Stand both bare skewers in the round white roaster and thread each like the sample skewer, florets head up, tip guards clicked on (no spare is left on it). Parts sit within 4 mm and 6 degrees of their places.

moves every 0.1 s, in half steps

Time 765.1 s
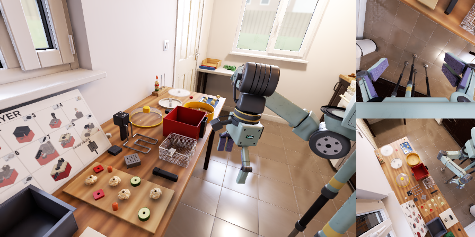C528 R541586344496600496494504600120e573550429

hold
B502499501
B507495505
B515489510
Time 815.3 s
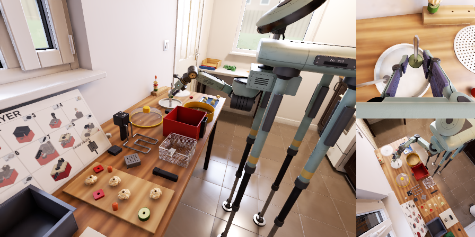C528 R494619564446578532551500586035e611604550

hold
R499500502500500500509
hold
hold
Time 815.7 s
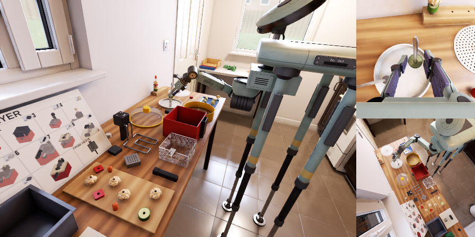C528 R494619564446578532551500586043e611604550

hold
hold
hold
R505488497
R512472492
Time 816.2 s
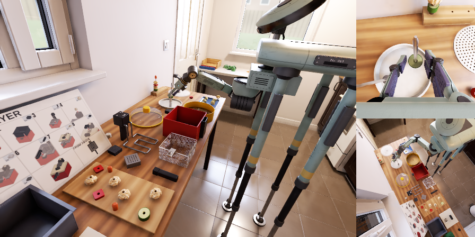C528 R494618564446578532551500586044e611604550

R523448485
R531428481
R537412476e517444504
R540408470
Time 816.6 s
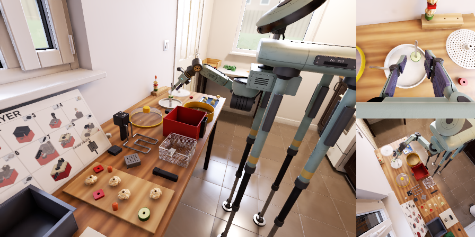C528 R500603560446578532551500586044e614596550

R537404461
R530406450
R519416433498496499500
R506434417498490499510e481442505
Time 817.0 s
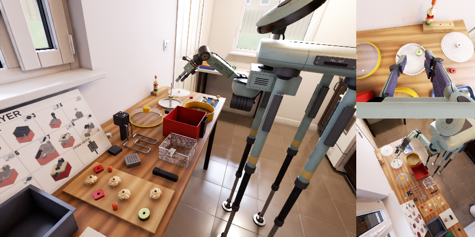C528 R507585551446578532551500586044e614583551

R485460401500482500500e468456508
R467486385500476500500e450468511
R455508381500476500500e437478514
R453518380499478502500e427478510
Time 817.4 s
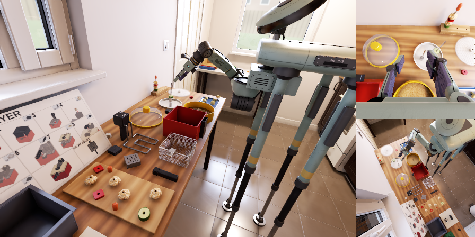C528 R503578529442578525538499592054e604575553

R455520378497478500500e423476510
R456520379500478500500e414472505
R459522379500480500500e409472501
R463522377499480502500e405470493
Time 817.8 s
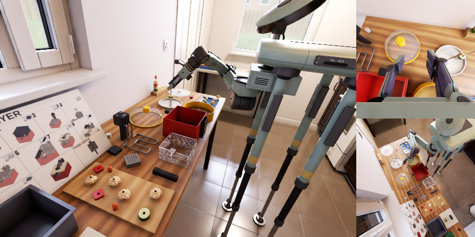C528 R493583499438578514522499598054e585568554

R467520375497478500500e402468485
R469520377497478500500e400468478
R473520375499476502500
R477520376499476502500
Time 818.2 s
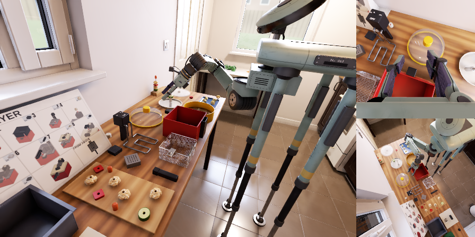C528 R486588471437577504505500600054e563561548

R481520374499476502500
R485520372499476502500e402470443
R490518373499476502500
R495518370499476502500
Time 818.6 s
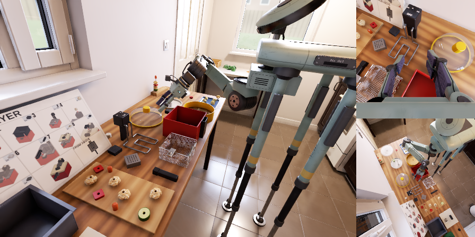C528 R483592443437577492488500599054e541555536

R499520371500476500500
R504520372500474500500
R510518374499476502500
R512518374497478500500e416524406
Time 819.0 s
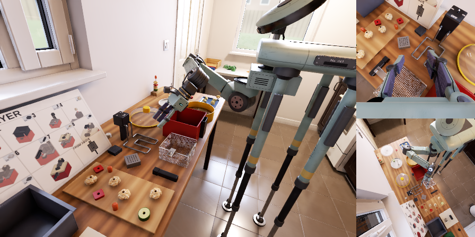C528 R484596418439577483472499596054e522551517

R515520373497478500500e423528401
R515524376499480502500
R514526375499480502500
R511530378499478502500
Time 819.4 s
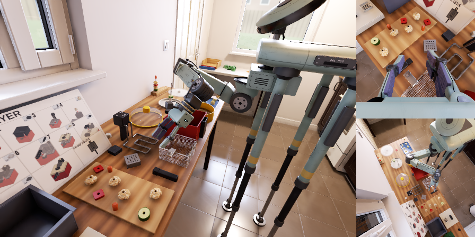C528 R488601391442576473458500591054e507555494

R508536383499478502500
R506540391500478500500
R502542409500480500500e480524435
R498540426499482502500e486524450
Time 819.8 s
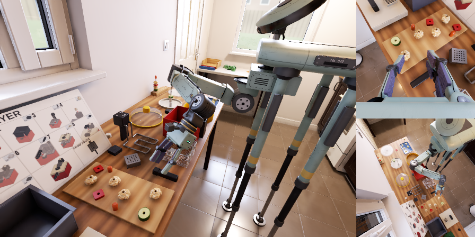C528 R490610364447577463442499582054e502560474

R497530446497486500500e491522467
R496520466497492500500
R497510482499496502500
R499506492500498500500
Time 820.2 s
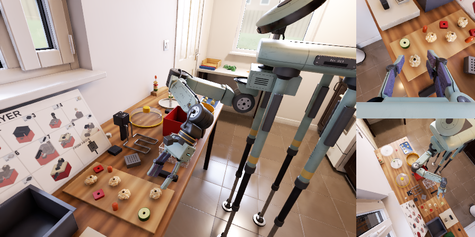C528 R490615355450576459437500577054e500563468

R498504499
hold
hold
R500500500
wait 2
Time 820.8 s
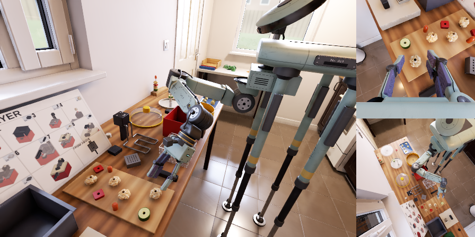C528 R490616354450576459436500577054e500564467

R498508499500500500497
R495518496
R493532492
R490542490
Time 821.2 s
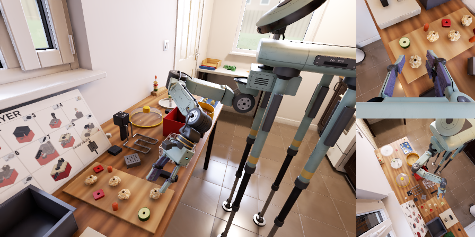C528 R489618354450576459436500577051e500566467

R489540491
R492530494
R497520497
R500512500
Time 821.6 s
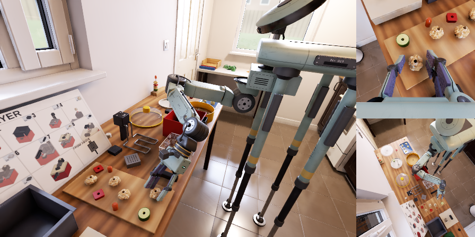C528 R488626352450576459436500577051e499570465

hold
R500500500
R500500500500500500487
hold
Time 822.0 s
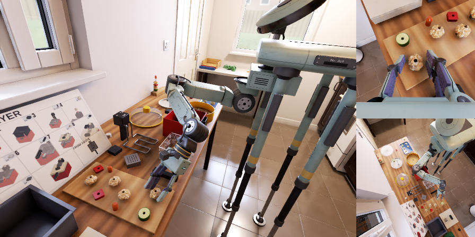C528 R488627352450576459436500577048e499570465

R500500500
hold
hold
hold
R500500500500500500496
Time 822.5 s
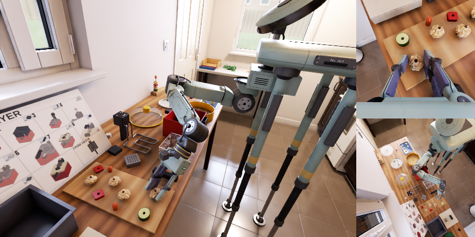C528 R488627352450576459436500577038e499570465

hold
hold
hold
hold
hold
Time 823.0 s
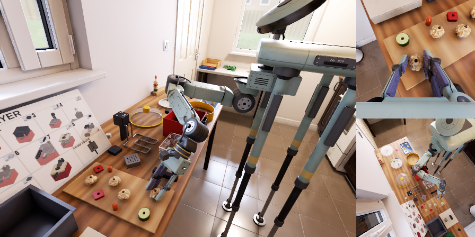C528 R488627352450576459436500577036e499570465

R500486503500502500500
R501470506500504500500
R499446514500508500500
R497426526500512500500e510454513
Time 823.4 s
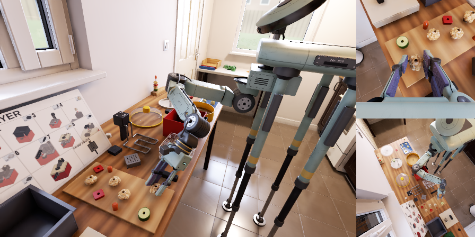C528 R488623353449576460438500579036e499567466

R492416545500516500500e514444530
R488416565500520500500
R482430589500520500500
R478446606500520500500
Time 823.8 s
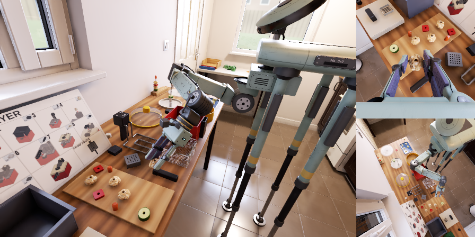C528 R485603368444576467450500587036e503557476

R475464616500520500500
R475474624500520500500e535488603
R479482624501518498500e542492601
R484482628503520500500e548498603
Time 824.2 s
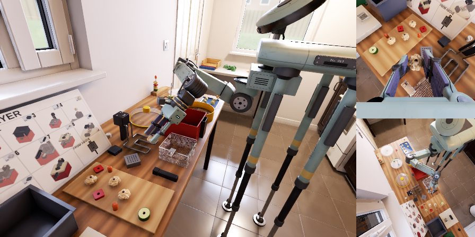C528 R480596394440576476463500593036e510554499

R490484626503520500500e553502597
R495486624500520500500e561506596
R499486628500520500500e570510595
R506486629501520498500e576512590
